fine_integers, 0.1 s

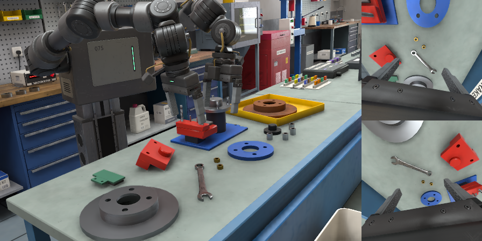R 662 -60 192, -1 17 -98, -100 -1 1, 110. L 662 60 193, 0 -18 -98, 100 1 0, 110. Base. Camera 1425 -619 459, -78 55 -29, 59 80 -7
66244,-5966,19219,-21438,21219,1931,10956,66181,5991,19343,21166,21373,-1882,10959,0,0,0

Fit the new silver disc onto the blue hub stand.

66376,-6340,19101,-21419,21233,1974,10956,66411,5720,19223,21192,21392,-1885,10959,1546,-45,-657
